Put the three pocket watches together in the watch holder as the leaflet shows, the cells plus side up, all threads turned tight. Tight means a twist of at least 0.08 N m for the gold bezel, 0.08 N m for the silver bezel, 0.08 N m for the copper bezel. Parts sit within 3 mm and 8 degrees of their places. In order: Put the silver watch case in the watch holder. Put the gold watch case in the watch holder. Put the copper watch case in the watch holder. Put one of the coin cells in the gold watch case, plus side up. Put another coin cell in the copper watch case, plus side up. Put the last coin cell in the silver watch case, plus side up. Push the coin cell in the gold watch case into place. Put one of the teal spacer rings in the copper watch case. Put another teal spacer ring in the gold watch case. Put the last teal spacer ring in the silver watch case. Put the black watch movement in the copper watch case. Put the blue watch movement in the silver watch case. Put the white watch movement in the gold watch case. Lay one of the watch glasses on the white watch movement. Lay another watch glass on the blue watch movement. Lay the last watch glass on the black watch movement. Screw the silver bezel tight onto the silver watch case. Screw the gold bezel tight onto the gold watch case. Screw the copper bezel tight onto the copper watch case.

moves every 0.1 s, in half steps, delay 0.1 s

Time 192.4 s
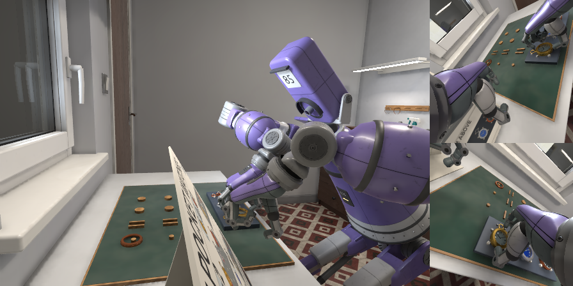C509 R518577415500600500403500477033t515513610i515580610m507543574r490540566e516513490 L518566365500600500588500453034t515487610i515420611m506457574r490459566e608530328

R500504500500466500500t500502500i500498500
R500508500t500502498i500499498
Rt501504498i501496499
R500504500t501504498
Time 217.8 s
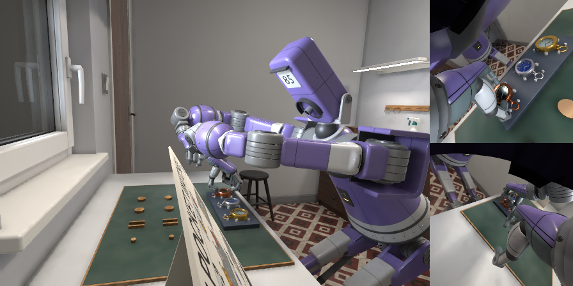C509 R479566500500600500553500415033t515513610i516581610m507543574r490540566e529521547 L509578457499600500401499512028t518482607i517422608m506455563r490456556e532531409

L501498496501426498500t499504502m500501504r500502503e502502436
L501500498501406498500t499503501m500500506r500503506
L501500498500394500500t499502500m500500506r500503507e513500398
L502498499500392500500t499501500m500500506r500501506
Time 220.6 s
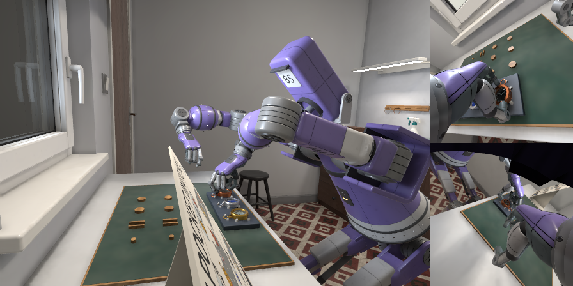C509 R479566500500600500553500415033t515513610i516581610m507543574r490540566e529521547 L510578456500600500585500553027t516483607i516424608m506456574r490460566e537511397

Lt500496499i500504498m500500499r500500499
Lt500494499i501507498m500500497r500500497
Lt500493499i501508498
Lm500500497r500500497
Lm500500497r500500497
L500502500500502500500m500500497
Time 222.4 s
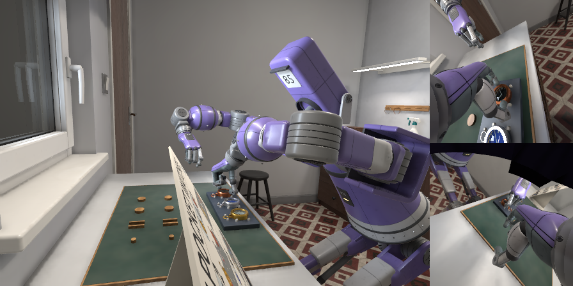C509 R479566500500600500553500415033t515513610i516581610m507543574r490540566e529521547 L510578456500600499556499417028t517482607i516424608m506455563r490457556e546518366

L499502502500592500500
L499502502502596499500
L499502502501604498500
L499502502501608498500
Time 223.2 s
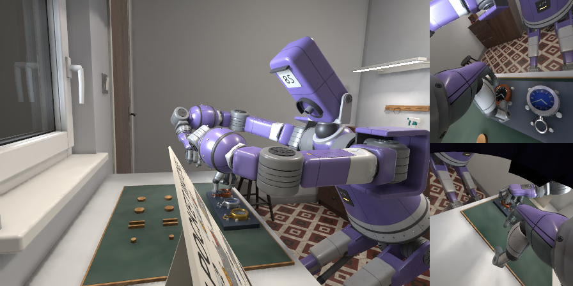C509 R479566500500600500553500415033t515513610i516581610m507543574r490540566e529521547 L510578456500600500422500437028t517482607i516424608m506455563r490457556e533536390

L499502504500610500500e488466607
L501502504500594500500
L501500504498570499500e501480563
L499500502498540499500
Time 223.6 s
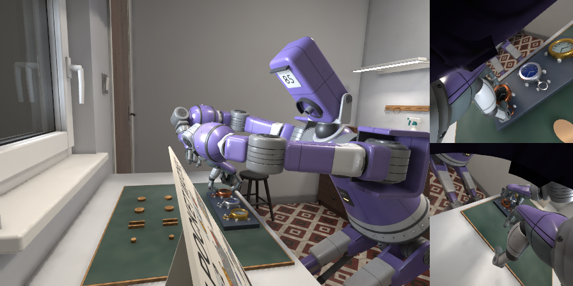C509 R479566500500600500553500415033t515513610i516581610m507543574r490540566e529521547 L510578456500600501400500496028t517482607i516424608m506455563r490456556e532532405

hold
hold
Lt498495498i501507498
L499498502t499498499i500503499
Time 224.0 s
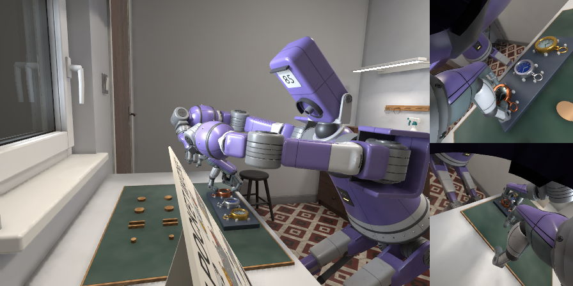C509 R479566500500600500553500415033t515513610i516581610m507543574r490540566e529521547 L510578456500600500401500514028t516482607i516424608m506455563r490456556e532531409

L499496502t500501500i500499500
L499494502500498500500i500499500
L499494502500480500500t500502501i500498500
L500496500500456500500t499504503i499496503m500501503r500501503
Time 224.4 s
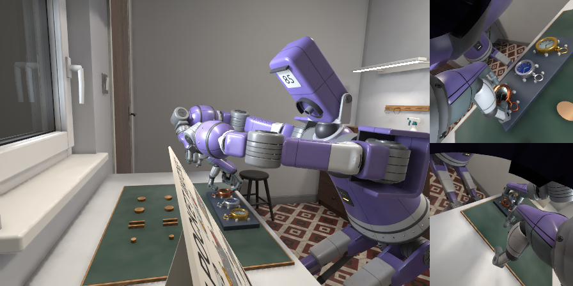C509 R479566500500600500553500415033t515513610i516581610m507543574r490540566e529521547 L510578456500600500401500512029t516483607i516423608m506455563r490456556e532531409

L501500498500424500500m500501507r500502506e499504437
L501500498500404500500m500502507r500503507
L501500498500392500500m500500506r500502506e514500396
L500500500502392501500m500500505r500501504
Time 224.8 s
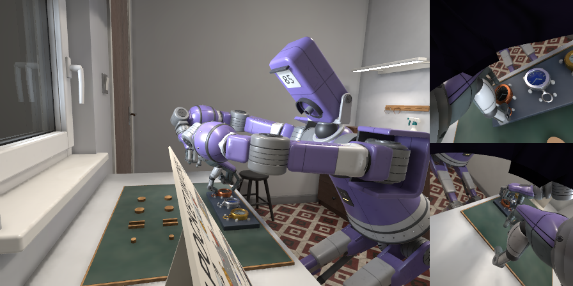C509 R479566500500600500553500415033t515513610i516581610m507543574r490540566e529521547 L510577456500600499409499458033t515487610i515419611m506457570r490459562e532531398

L500500500502390501500i500501499e532490391
L500500500502390501500
L500498500502388501500r500500501e543460410
L502498501502392501500
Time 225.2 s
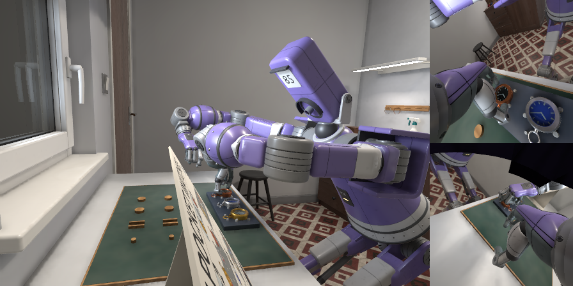C509 R479566500500600500553500415033t515513610i516581610m507543574r490540566e529521547 L509578456500600499466499406033t515487610i515420610m506457574r490460565e538529377

L502498501502404501500e538424457
L500500500502412501500e535402485
L500500500502420501500
L502500501502426499500
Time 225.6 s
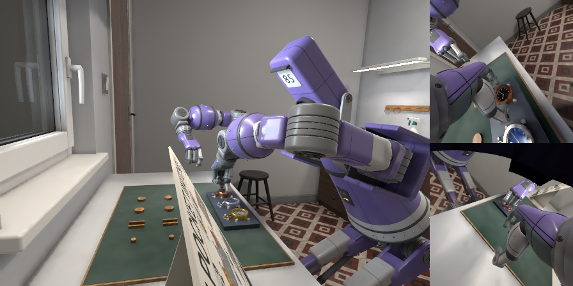C509 R479566500500600500553500415033t515513610i516581610m507543574r490540566e529521547 L510578456500600499538499407033t515487610i515420610m506457574r490460566e547509369

L502498501502430499500e514446523
L502500501500428500500e497494512
L500502500500414500500e477538508
L496498501500406500500e465550521
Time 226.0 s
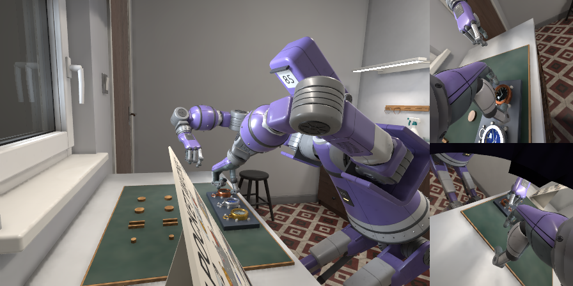C509 R479566500500600500553500415033t515513610i516581610m507543574r490540566e529521547 L510578456501600499580499439033t515487610i515420610m506457574r490460566e547505372

L496498501501416502500
L498500501499436502500t501498497i501502497
L499506502500464500500t500498500i500502500
L500510500t500495500i501504499m500500498r500500497
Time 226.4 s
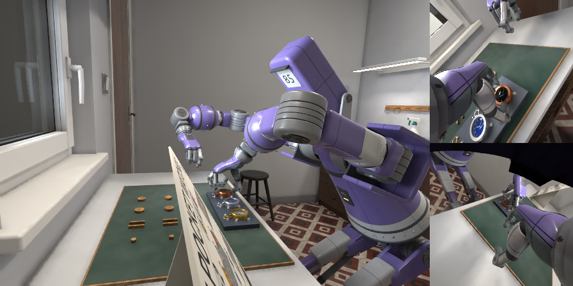C509 R479566500500600500553500415033t515513610i516581610m507543574r490540566e529521547 L510578456500600500598500480031t516486608i516421608m506457574r490460566e543509378

L501510498t500496498i500504499m500499500r499500500
Lt500501499r500500501
L500504500t500501500i500498500m500500501
Lt500498501i500501500r500500499
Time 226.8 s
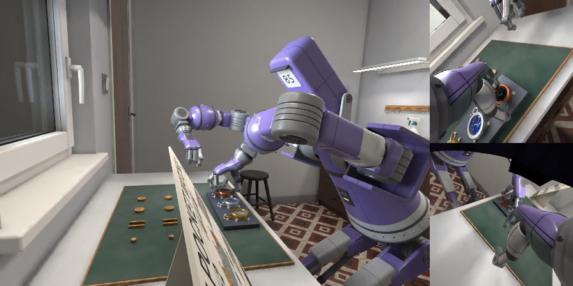C509 R479566500500600500553500415033t515513610i516581610m507543574r490540566e529521547 L510579456500600500598500482029t516485608i516424608m506456574r490460566e542509379

Lt500496500m500500497r500500497
Lt500495498i500503498m500500497
Lm500500497r500500497
L498500499500504500500i500503499m500500497r500500497
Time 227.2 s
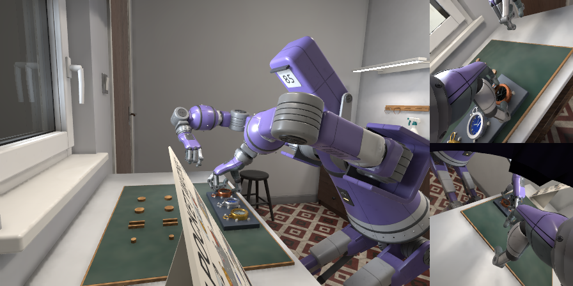C509 R479566500500600500553500415033t515513610i516581610m507543574r490540566e529521547 L510579456500600500598500482028t516483608i516424607m506456571r490460563e542509379

L498500499500522500500m500500497
L500500500500544500500r500499498e514504467
L500500500500570500500
L500502500500588500500m500500499
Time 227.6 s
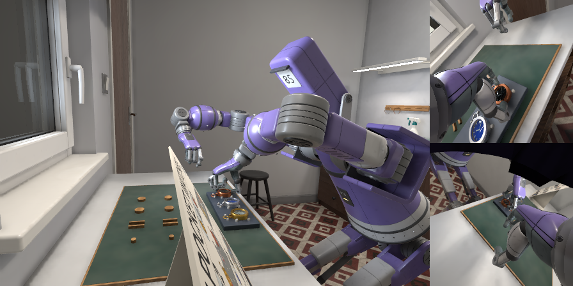C509 R479566500500600500553500415033t515513610i516581610m507543574r490540566e529521547 L510579456500600499589500455028t516483607i516424607m506456568r490459560e544511373

L500502500500592500500e517518457
L500500500500586500500
L498500501500582500500e495552480
L498500501502584501500t501495499i501505499m500499499r500499499e482596489
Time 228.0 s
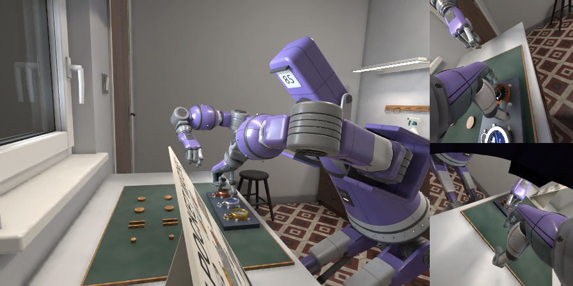C509 R479566500500600500553500415033t515513610i516581610m507543574r490540566e529521547 L510579456500600499547499412028t516483607i516424607m506456567r490459560e546517366

L498502499500588500500t500494498i501506499m500499498r500499498e476620503
L500502500500596500500t500493498m500499498r500499498
L500502500500604500500t499492498i501507498m500500498r500499498
L500502500500612500500t499493498m500500498r500499498
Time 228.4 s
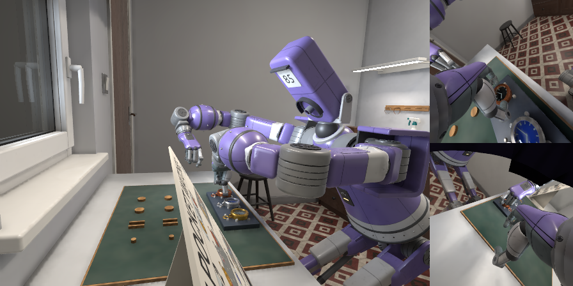C509 R479566500500600500553500415033t515513610i516581610m507543574r490540566e529521547 L510579456499600500491500400028t517483607i516424608m506455565r490458558e542533368

L499502502498612499500m500500498
L501502502498602499500e467498592
L501502502498578499500
L502502501498550499500
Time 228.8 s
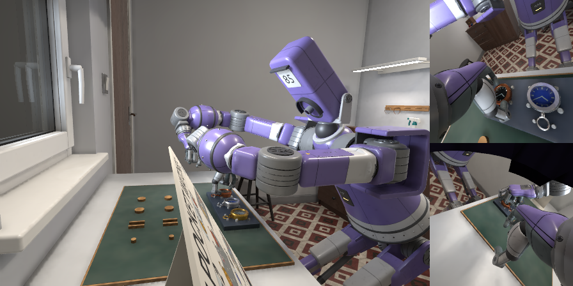C509 R479566500500600500553500415033t515513610i516581610m507543574r490540566e529521547 L510579456500600501427501431028t518483607i516424607m506455563r490457556e535538384

L500502500498526499500
hold
hold
L500500500t499495499i501506499
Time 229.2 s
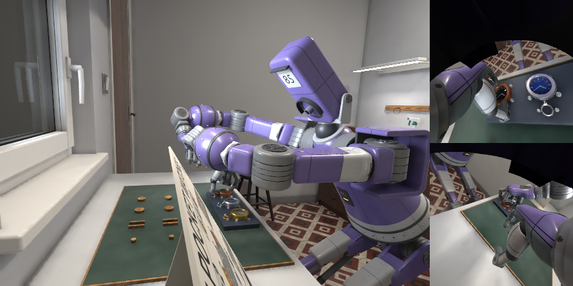C509 R479566500500600500553500415033t515513610i516581610m507543574r490540566e529521547 L510579456500600501417501445028t517483607i516424607m506455563r490457556e533538391

L500498500498500501500t499498500i500502500
L500496500t500501500i500499500
L500494500500496500500i500498500
L500494500500478500500t500502501i500497501e504490478
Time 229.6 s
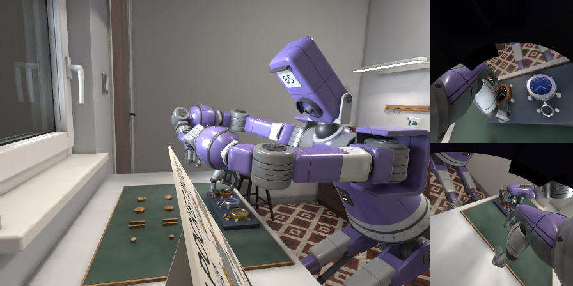C509 R479566500500600500553500415033t515513610i516581610m507543574r490540566e529521547 L510578456500600500417500445029t517483607i516424608m506455563r490457556e533537391

L500494500500454500500t499504503i499497503m500501503r500501503
L501494498500424500500t499503502m500501507r500501505
L500498500500402500500t499502501m500502507r500501505e529490415
L500500500500392500500m500500506r500501505
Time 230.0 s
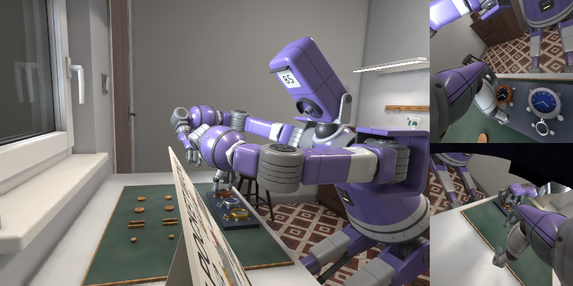C509 R479566500500600500553500415033t515513610i516581610m507543574r490540566e529521547 L510578456500600499453499412033t516486610i516420610m506457569r490458561e537535378

L500500500500390500500t499500500m500500504r500501504e539460422
L500498500502396501500m500499503r500501504e536444442
L500498500502406501500r500501502e531426463
L502500501502410501500
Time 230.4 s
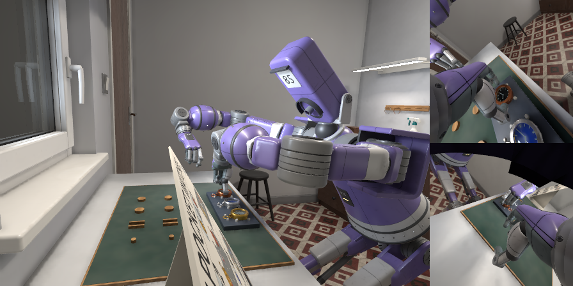C509 R479566500501600500553500415033t515513610i516581610m507543574r490540566e529521547 L510578456500600499525499403033t515486610i516420611m506456574r490459566e544524366

L502500501502416501500
L502502501502416501500e498486508
Re499508502 L499500502500408500500e482528518
L498498501500398500500
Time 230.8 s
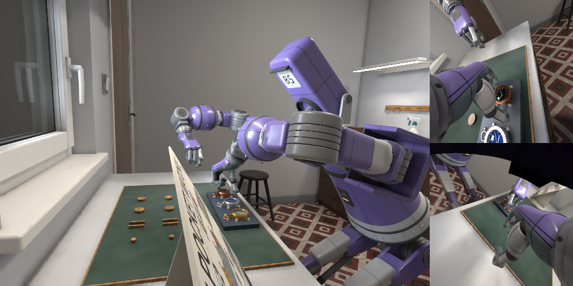C509 R479567500501600500553500415033t515513610i516581610m507543574r490540566e529522547 L510578456501600499575499434033t515486610i515420611m506456574r490460566e544520367

L496494501501406502500
L500502500499428502500t500499498i500501497
L498504499500458500500t500499500i500502500
L500510500500482500500t500500499i500501498
